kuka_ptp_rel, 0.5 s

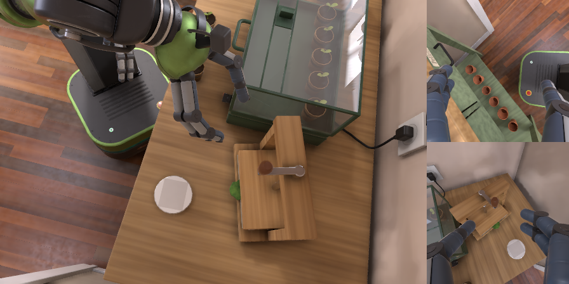R joints -21 23 103 37 -85 78, 660 63 1200, 70 21 -68, 39 -91 12, 67, tips 0 -43 145, 12 41 147, -12 41 147. L joints -34 -19 110 30 -101 26, 282 -10 903, 25 -40 -88, -96 0 -27, 126, tips 0 75 145, 12 -74 147, -12 -74 147. Torso joints 778. Camera 791 -77 1593, -24 24 -94, 52 85 8

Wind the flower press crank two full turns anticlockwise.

R: PTP_REL {A1 -0.01, A2 3.83, A3 2.59, A4 -0.10, A5 -5.13, A6 3.85}
R: GRIP(67.6)
L: PTP_REL {A1 0.00, A2 0.01, A3 -0.39, A4 -0.04, A5 0.33, A6 -0.20}
SET_torso({t1 -44.5})
